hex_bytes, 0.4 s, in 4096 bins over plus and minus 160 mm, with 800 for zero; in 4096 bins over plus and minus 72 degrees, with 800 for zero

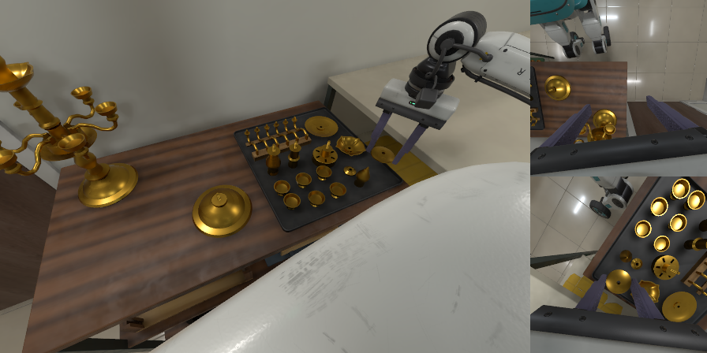R 304 386 385, -1 100 0, -78 0 63, 57. L -422 152 109, 0 100 0, -85 0 -53, 128. Base. Head -32 52. Camera 476, 0 78 62, 100 0 0

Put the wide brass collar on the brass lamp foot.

B32A4D6B17FD7F2767A20800800800800800800000800800800800800
